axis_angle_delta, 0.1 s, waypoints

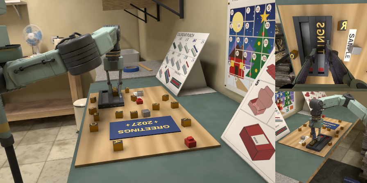R 604 141 909, -4 0 -100, 100 -1 -4, 25. Camera 584 -831 1177, 12 95 -28, 99 -14 -7

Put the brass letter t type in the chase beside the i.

position: 0.0 0.0 -0.2; rotation: 0.02 -1.00 -0.01 1.7; gripper: 2.2
